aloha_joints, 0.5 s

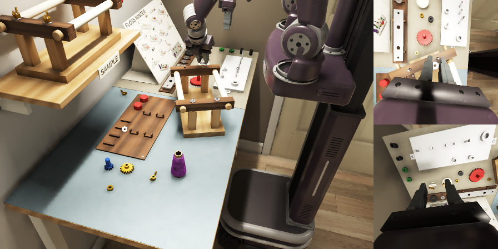R joints 30 -5 55 93 -1 38 -29, 338 -348 199, -1 0 -100, 1 100 0, 45. L joints -18 8 57 82 48 39 60, 383 -28 172, -8 -46 -88, -99 15 1, 19. Torso joints 745. Base. Camera 177 1026 700, 19 -76 -63, -97 -26 1
[-0.321, 0.132, 0.996, 1.430, 0.832, 0.681, 1.053, 0.20, 0.515, -0.093, 0.953, 1.629, -0.012, 0.656, -0.499, 0.48, 0.745, 0.000, 0.000, 0.000]

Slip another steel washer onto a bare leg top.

[-0.352, 0.135, 1.003, 1.430, 0.853, 0.663, 1.061, 0.00, 0.515, -0.092, 0.953, 1.629, -0.012, 0.656, -0.499, 0.48, 0.745, 0.000, 0.000, 0.000]
